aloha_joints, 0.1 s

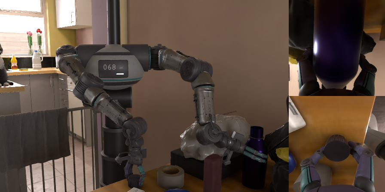R joints 68 -20 56 36 -82 -59 -157, 334 71 767, 0 0 -100, -80 -60 0, 40, tips 0 -26 95, 8 26 97, -8 24 97. L joints 86 26 16 62 -108 -71 60, 358 452 854, -2 92 -39, -100 -3 0, 67, tips 0 39 96, 8 -39 97, -8 -39 97. Torso joints 362. Camera 1144 46 1174, -98 7 -16, 7 100 0
[1.506, 0.457, 0.283, 1.074, -1.878, -1.240, 1.039, 0.80, 0.000, 0.039, 0.096, 0.008, -0.039, 0.097, -0.008, -0.039, 0.097, 1.192, -0.355, 0.985, 0.629, -1.430, -1.024, -2.738, 0.48, 0.000, -0.026, 0.095, 0.008, 0.026, 0.097, -0.008, 0.024, 0.097, 0.362]

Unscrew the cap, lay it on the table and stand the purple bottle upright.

[1.505, 0.457, 0.284, 1.071, -1.877, -1.240, 1.037, 0.61, 0.000, 0.034, 0.097, 0.008, -0.037, 0.098, -0.008, -0.036, 0.098, 1.190, -0.356, 0.985, 0.627, -1.430, -1.023, -2.739, 0.50, 0.000, -0.027, 0.095, 0.008, 0.027, 0.097, -0.008, 0.025, 0.097, 0.362]
